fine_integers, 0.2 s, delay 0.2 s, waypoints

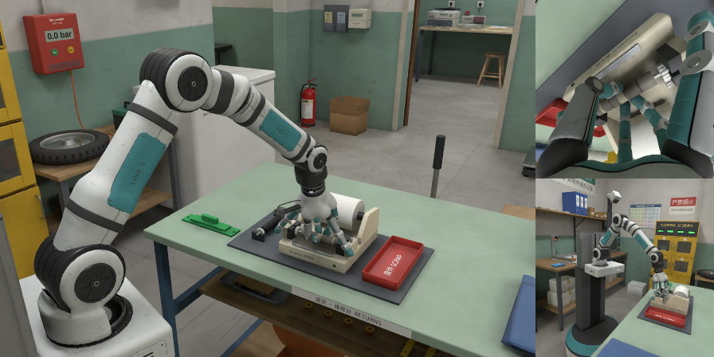R 676 57 73, 24 7 -97, 92 30 26, 20, tips 0 -18 146, 107 -34 134, 10 15 147, -10 15 146, -103 -33 138. Camera -114 -732 711, 57 72 -39, 78 -62 -2
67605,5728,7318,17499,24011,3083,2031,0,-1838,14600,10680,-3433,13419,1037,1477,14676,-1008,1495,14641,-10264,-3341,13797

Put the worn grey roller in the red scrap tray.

67625,5692,9573,17512,23944,3101,588,0,-1152,14266,9630,-3118,14124,658,798,14364,-708,895,14341,-9964,-3211,13975
